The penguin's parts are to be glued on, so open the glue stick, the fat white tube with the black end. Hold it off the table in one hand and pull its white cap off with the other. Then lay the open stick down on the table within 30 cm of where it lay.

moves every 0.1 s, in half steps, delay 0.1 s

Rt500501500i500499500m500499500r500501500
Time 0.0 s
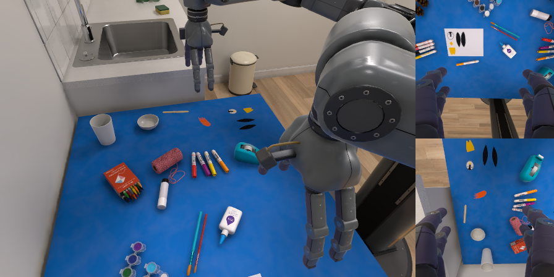C544 R493611444500600500523500403151t522413676i522587676m478587676r478413676e581559506 L538597306500600500477500597151t522588676i522412676m478412676r478588676e628546252

R498502492500504500500i500498501m500498501r500502501
R494508477500510500500t500513503i500480505m500480505r500520505
R487516454500522500500t500504500i500497500m500497500r500504500
R479524429501538503500t500504499i500498498m500498498r500502498
R475530413501550503500t500505498i500498497m500498497r500502497
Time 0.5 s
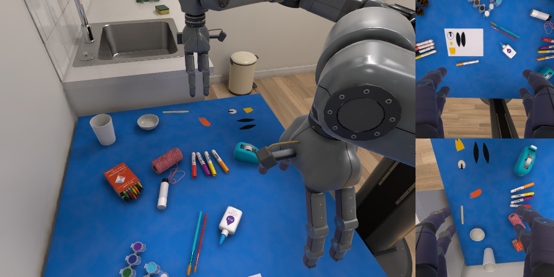C544 R490614434499600500505500400140t522420677i522579678m478579678r478422678e575559501 L538597307500600500477500597151t522588676i522412676m478412676r478588676e628546252

R474532404499556502500t500509502i500487502m500486502r500513502e454492442
R472532403498562503500t500500499i500499499m500499499r500501499
R474530404498566503500t500503499i500497499m500497499r500503499
R474532404498566503500t500507499i500494498m500494498r500506498
R474532404497568505500t500510500i500491499m500491499r500509499
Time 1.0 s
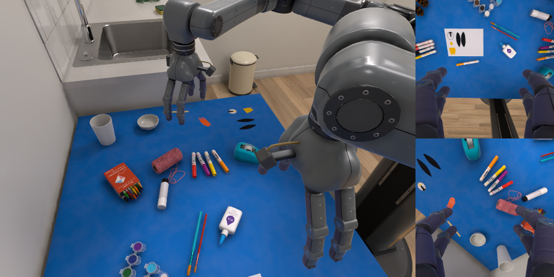C544 R482623407498600501448500415124t522428676i522571676m478570676r478430676e562559482 L538597307500600500477500597151t522588676i522412676m478412676r478588676e628546252

R474534404497568505500t500510500i500489500m500489500r500511500e464500422
R472532406498568503500t500508500i500495500m500495500r500505500
R471532405497566505500t500506500i500495500m500495500r500505500
R471538405495564504500t500506500i500495500m500495500r500506500
R472540406495560504500t500506500i500489500m500489500r500511500
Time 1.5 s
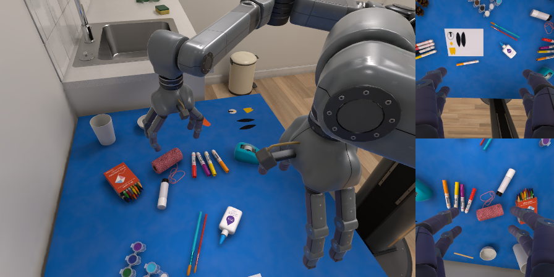C544 R475633380496600500407497464100t522440676i522560676m478560676r478440676e553562458 L538597306500600500477500597151t522588676i522412676m478412676r478588676e628546252

R471540408497556505500t500508500i500494500m500494500r500506500e487520401
R472540411497544505500t500508500i500490500m500490500r500505500e494520399
R473542416498528503500t500507500i500495500m500495500r500505500e501526391
R477534435498514503500t500506500i500495500m500495500
R485524460i500497500m500497500r500505500
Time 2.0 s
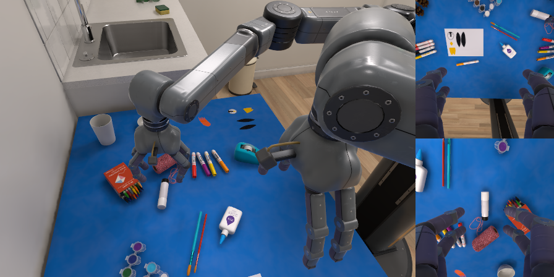C544 R468644357495600501400495499078t522452676i522549676m478549676r478450676e552568429 L538597306500600500477500597151t522588676i522412676m478412676r478588676e628546252

R491512480t500508499i500486499m500486499r500513499
R497506491499500502500t500516497i500475495m500475495r500524496
Rt500499500i500501500m500501500r500499500
R498500499m500510501
hold
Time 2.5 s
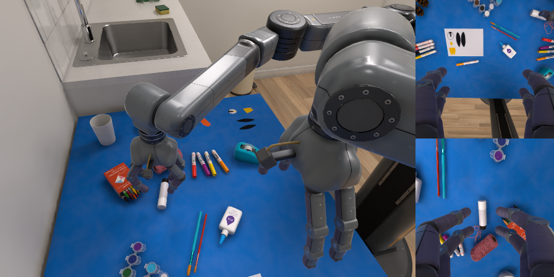C544 R466646354494600500400494500064t522457676i522540675m478540675r478459675e553570424 L538597306500600500477500597151t522588676i522412676m478412676r478588676e628546252

hold
R501500503t500501500i500499500m500499500r500501500
R501512510501500498500t500504500i500494500m500494500r500506500
R501528517499500497500t500515497i500478496m500478496r500522496
R503550528499500494500t500505500i500495500m500495500r500505500
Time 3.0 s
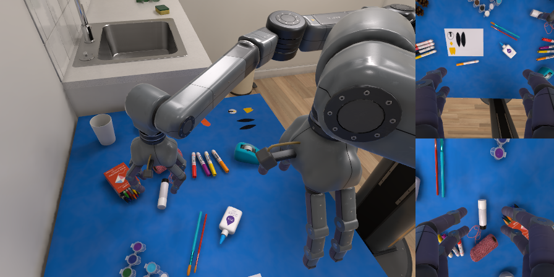C544 R466649356495600500400495500060t522459675i522539675m478539675r478461675e553572425 L538597306500600500477500597151t522588676i522412676m478412676r478588676e628546252

R503564535500500493500t500504501i500496501m500496501r500504501
R502562527t500502502i500502502m500501502r500499502
R501550513t500508499i500488498m500488498r500513498e500516500
R502536504t500503500i500497500m500497500r500503500
R502524501t500508500i500493500m500493500r500507500
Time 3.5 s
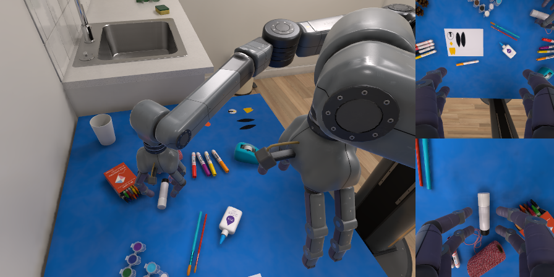C544 R467664362498600500400498500042t522468676i522529675m478529675r478471675e553578427 L538597306500600500477500597151t522588676i522412676m478412676r478588676e628546252

R500516500t500511500i500490501m500491501r500509501
R497508501t500512500m500489500r500511500
Rt500512500i500488500m500489500r500512500
Rt500509498i500487496m500487496r500513496
Rt500521490i500469484m500469484r500531484
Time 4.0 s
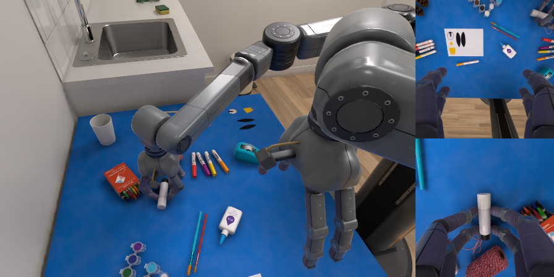C544 R467666362498600500400498499021t522480677i522520677m478520676r478480676e553579426 L538597306500600500477500597151t522588676i522412676m478412676r478588676e628546252

Rt500534479i500451467m500452468r500548468
R502496501t500536477i500449464m500449465r500550465 L499500502t500496500i500504500m500504500r500496500
R506482499t500536479i500450466m500450467r500550466 L496508509502500504500t500495500i500505500m500505500r500495500
R508466498498498499500t500535479 L491520521509502508500t500492500i500508500m500508500r500492500
R514456497494492494500r500549467 L484534535515502514500t500490500i500511500m500511500r500488500
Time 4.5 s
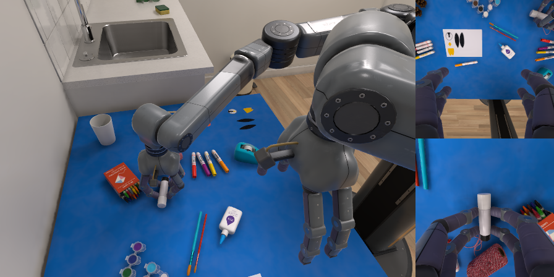C544 R468662362498600499400498499017t522482674i522518675m478518675r478482675e553577429 L537599309497600503478497597145t522582676i522418676m478418676r478582676e628548252

R517452499489484488500 L479542544520502520500t500491500i500511500m500511500r500489500
R521456497484480485500 L479546548524504522500t500493500i500511500m500511500r500489500
R524464496480478483500 L479544548524504522500t500494500i500511500m500511500r500489500
R528472497479476484500 L478544545524504525500t500495500i500511500m500511500r500489500
R530478498478476486500 L479544544524504525500t500494500i500511500m500511500r500489500
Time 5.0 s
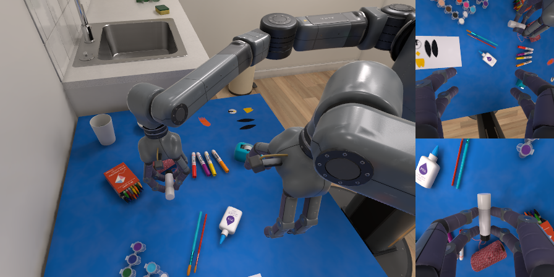C544 R474652360512598485403509479017t522482674i522518675m478518675r478482675e552575436 L530611322478595523484473595114t522569676i522436676m478436676r478564676e632557248

R531484496478476486500e499498523 L479544544524504525500t500492500i500511500m500511500r500489500
R531488496478478486500e500502519 L477544543524502525500t500491500i500511500m500511500r500489500
R532490494475478487500 L476546544524502525500t500491500i500512500m500512500r500488500
R534496496474478488500 L475550546524504525500t500491500i500512500m500512500r500488500
R534498496476480489500 L470554547524504525500t500491500i500512500m500512500r500488500
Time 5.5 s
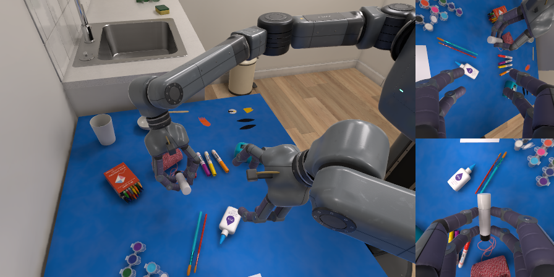C544 R485648358530590467412512454017t522482674i522518675m478518675r478482675e552577444 L522625337458578546497448586082t522555676i522454676m478454676r478545676e636566245

R534496496476480489500 L469556544521502523500t500491500i500512500m500512500r500488500e493532500
R535496494473480490500 L474546533512500515500t500490500i500505500m500505500r500495500
R537496495472480492500 L480530523t500488500i500505500m500505500r500495500
R539498494472482492500 L491514513t500488500i500503500m500503500r500497500
R539496494474484493500 Lt500496499i500508498m500508498r500492498
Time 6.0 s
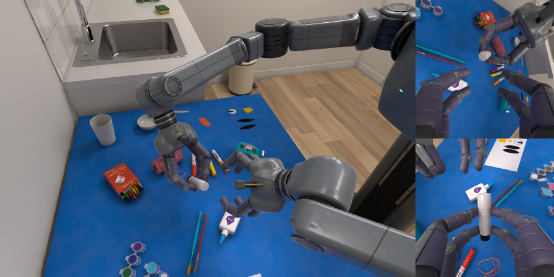C544 R494647356543578454422506438017t522482674i522518675m478518675r478482675e553584451 L517634344452571551502442582058t522540676i522463676m478463676r478537676e632571247

R532496494480486494500 Lt500484496i500527493m500527493r500474493
R522498495486492496500 Lt500495499i500506499m500506499r500494499
R511500498 Lt500484496i500516495m500516495r500484495
R504502500498498499500 Lt500505502i500485503m500485503r500514503
Li500487503m500487503r500513503
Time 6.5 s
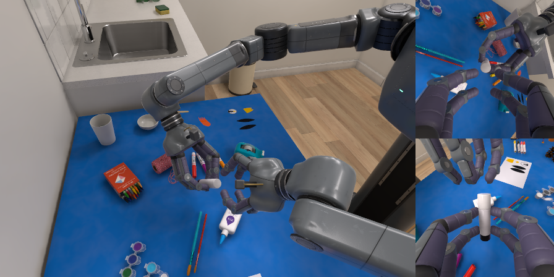C544 R500646355548571449427500432017t522482674i522518675m478518675r478482675e554587454 L517634344451571551502442582027t522526673i522480672m478480672r478520672e632572246

R500498500
L500500500
L499500502t500496500i500503500m500503500r500497500
L493508507t500490498i500514497m500514497r500486497
L488516511t500497500i500503500m500503500r500497500
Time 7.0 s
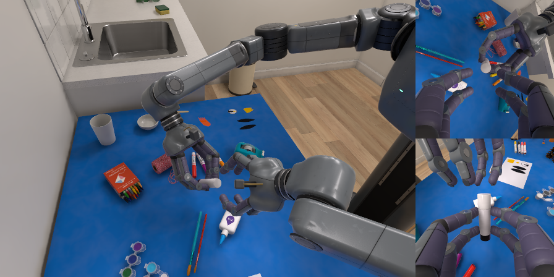C544 R500646355549571449427500432017t522482674i522518675m478518675r478482675e554587454 L516634344451571551502442582041t522530675i522470675m478470675r478530675e631572247

L483522515502502501500t500495499i500508498m500508498r500492498
L479524518t500489497i500514496m500514496r500486496
L484522518t500498500i500503500m500503500r500497500
L490516512t500503501i500495502m500495502r500505502
L496508507t500507502i500490503
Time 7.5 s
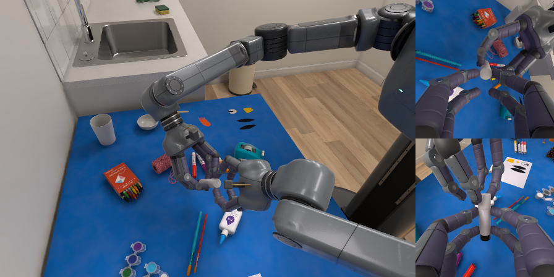C544 R500646355549571449427500432017t522482674i522518675m478518675r478482675e554587454 L512640349452570552503442581028t522525675i522478674m478478674r478522674e626574250

Lt500504502i500494502
Lt500501501
Lt500497500i500504500m500503500r500497500
Lt500488500i500512500m500511501r500489501
L500500500t500487500i500513500
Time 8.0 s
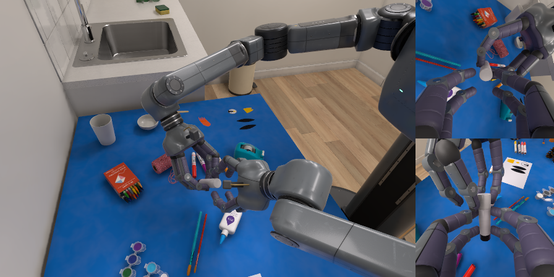C544 R500646355549571449427500432017t522482674i522518675m478518675r478482675e554587454 L511641349452570552503442581025t522522676i522478676m478478676r478521676e625574250

Lt500496499i500506499m500505499r500495499
Lt500486493i500521490m500520490r500480490
Lt500472484i500540476m500536477r500464477
Lt500464479i500548468m500543471r500457471
L503494495t500463478i500549467
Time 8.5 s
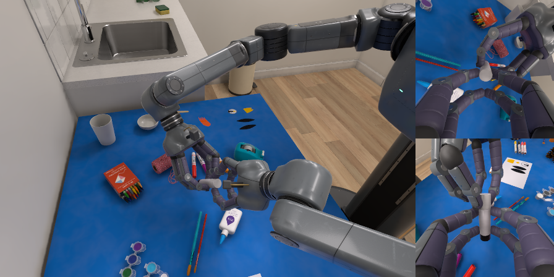C544 R500646355549571449427500432017t522482674i522518675m478518675r478482675e554587454 L511641349452570552503442581018t522519675i522482675m478494669r478506669e625575250

L508488491t500464479m500534476r500466476
L511480486m500534477r500466477
L516474482
L521470478
L521470478
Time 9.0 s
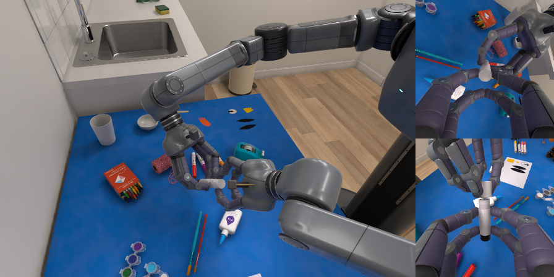C544 R500646355549571449427501432017t522482674i522518675m478518675r478482675e554587454 L515636345451570552503442581018t522519674i522482675m478494669r478506669e631573247

L519472481
L515478484
L508488491
hold
hold
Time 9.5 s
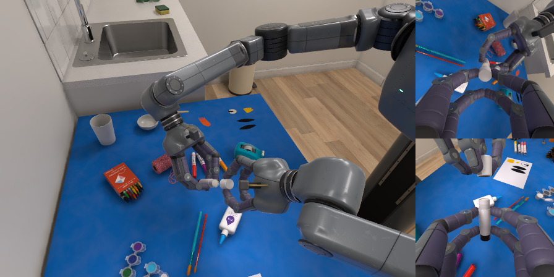C544 R500646355549571449427500432017t522482674i522518675m478518675r478482675e554587454 L518631341452570552503442581018t522519674i522482675m478494669r478506669e635572245

R488502500507500504500 L511506490494500494500
R478506498512500510500e492480476 L526512479488500490500
R468508494518500516500 L538518467482500484500
R461508494522500521500 L544522462476500478500e503474499
R459508493524500525500 L541522462475500477500
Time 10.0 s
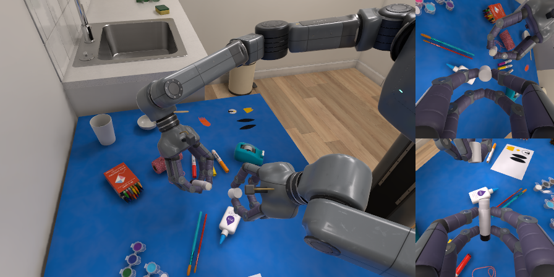C544 R492649354538584461427501431017t522482674i522518675m478518675r478482675e552582447 L527636333462583540496455589018t522519674i522482675m478494669r478506669e637569245

R460508496524500525500 L540522464473500475500
R463508495524500525500 L538526467474500474500
R464512493526500526500 L534532470474500474500
R467516493526500526500 L529540473471500474500
R468522494525500523500 L523548479471500474500
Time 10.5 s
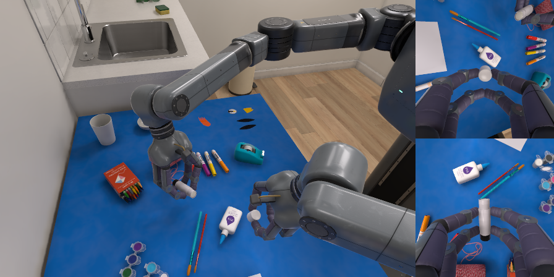C544 R482652354519596480427500431017t522482674i522518675m478518675r478482675e552578436 L536644325481596520489477597018t522519674i522482675m478494669r478506669e632564247

R470530495525500523500e505490458 L515560488474500474500
R473536494524500525500 L508566495475500477500
R482540495519500519500 L503566499480500483500e438500536
R491544496511500512500 L502558501486500489500
R496538500 L502544501
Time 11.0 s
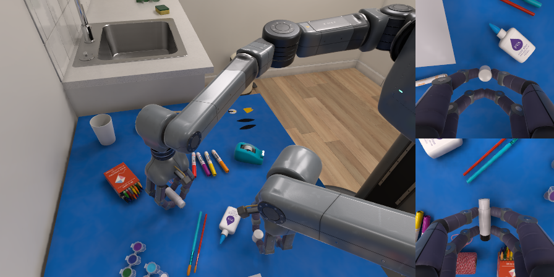C544 R475663353502600499427501431017t522482674i522518675m478518675r478482675e553578426 L539661322500600500486500599018t522519674i522482675m478494669r478506669e616565256

R500528500502500504500t500527486i500460477m500460477r500539477 L502532501t500473486i500540477m500527483r500473483
R500516500t500510496i500485494m500485494r500515494 L500516500t500490496i500515494m500510495r500490495
R500508500t500499500i500501500m500501500r500499500 L500506500t500501500i500499500m500499500r500501500
Rt500498500i500502500m500502500r500499500 Lt500502500i500498500m500498500r500502500
Rt500497500i500503500m500503500r500498500 Lt500503500i500498500m500498500r500502500
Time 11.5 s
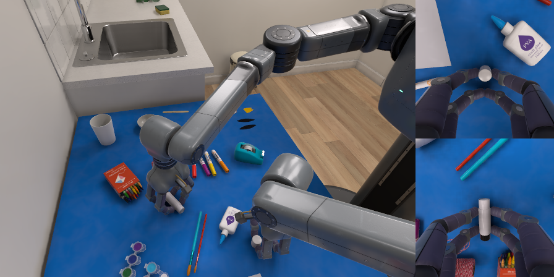C544 R474667353500600500427500431022t522479675i522521675m478521675r478480675e554581425 L539666322500600500486500599023t522521675i522479675m478492670r478508670e615566256

Rt500497500i500503500m500503500r500497500 Lt500503500i500497500m500497500r500503500
Rt500490500i500510500m500509500r500490500 Lt500510500i500490500m500486503r500515503
Rt500492501i500512501m500511501r500488501 L500500500t500508501m500483505r500517505
Ri500512501m500511501r500488501 Lt500505501m500484505r500516505
Ri500509501m500508501r500491501 Lm500490503r500510503
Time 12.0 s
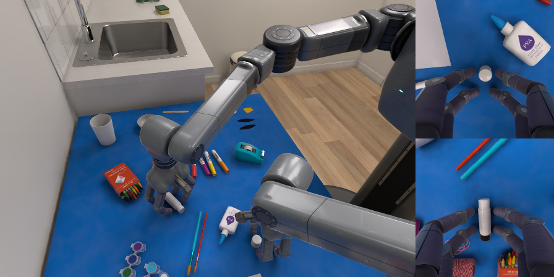C544 R474667353500600500427500431041t522470676i522530675m478530675r478470675e553580425 L539666322500600500486500599042t522531676i522470675m478476674r478524674e615566256

Ri500506501m500506501 Lm500494501
Rt500494500i500510500m500510500r500490500 L500498500t500504500i500496501m500493501r500507501
R500488500t500486500i500518500m500518500r500482500 L500484500t500513500i500488501m500486501r500514501
R500470500i500519499m500519499r500481499 L500466500t500513500i500487500m500486500r500515500
R502440501i500507500m500507500r500494500 L501442498i500490500m500489500r500511500
